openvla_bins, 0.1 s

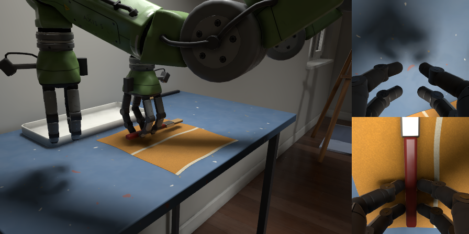R -83 30 753, -3 95 30, 77 21 -60, 15, tips 18 -14 147, 18 17 146, -18 16 146, -18 -15 147. L -208 26 562, -3 95 30, -41 -28 87, 21, tips 18 19 147, 18 -18 147, -18 -18 147, -18 18 147. Base. Camera 1148, 3 -95 -30

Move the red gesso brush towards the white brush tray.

130 117 139 128 128 128 36 128 127 128 128 128 128 128 129 128 128 128 128 128 128 128 128 128 128 43 128 128 128 128 128 128 128 128 128 128 128 128 128 128 128
